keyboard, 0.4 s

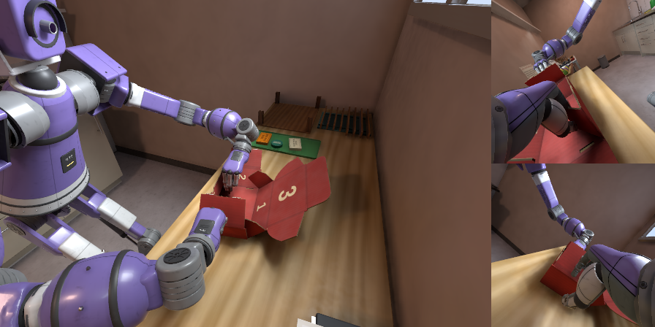R -93 472 361, 7 89 44, 14 -45 88, 26, tips 15 17 124, 16 72 125, 6 44 74, -10 40 66. L -72 524 575, -16 94 -29, 26 32 91, 0, tips 8 -37 123, 18 -44 123, 6 -46 60, -10 -43 55. Base. Camera 1372, -1 59 81, 100 2 0

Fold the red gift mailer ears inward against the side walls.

R> r50 s33 k15 e2 x2 thumb 0 2 0 index -1 2 1
